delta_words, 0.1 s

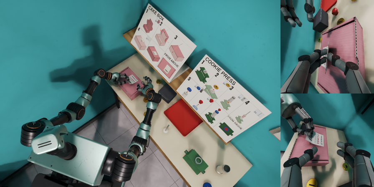R 36 1233 667, -33 53 78, 75 -35 56, 50, tips 0 -34 146, 12 33 147, -12 33 147. L -78 1293 711, 83 56 8, -48 76 -43, 0, tips 0 7 144, 12 -6 146, -12 -6 146. Base. Camera 2238, 2 91 42, 100 -2 0

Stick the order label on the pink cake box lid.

R right 0 tipaway 0 close 1t500500500i500500500m500500500 L left 5 down 14 near 4 tipaway 0t500494497i500505498m500506497 B500500500
